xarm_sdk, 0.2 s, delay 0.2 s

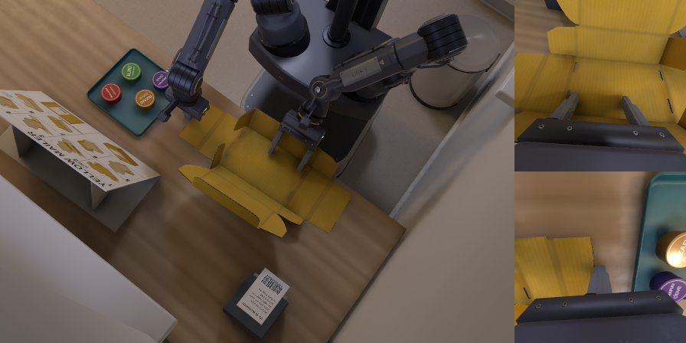R 496 -202 12, 0 -2 -100, -3 -100 2, 0. L 459 92 18, 72 -1 -69, -2 -100 0, 80. Base. Camera 1006 247 1513, -30 -13 -95, -53 85 5
right.set_servo_cartesian([496.2, -202.0, 12.3, 178.9, 0.1, -1.7])
right.set_gripper_position(0)
left.set_servo_cartesian([459.2, 91.7, 18.1, 179.9, -46.3, -1.0])
left.set_gripper_position(620)
base.move(0.0, 0.0, 0.0)

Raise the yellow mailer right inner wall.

right.set_servo_cartesian([496.8, -197.2, 16.0, 179.0, 0.1, -1.6])
right.set_gripper_position(3)
left.set_servo_cartesian([458.2, 92.8, 7.8, 179.8, -44.9, -0.9])
base.move(0.1, -0.1, 0.0)
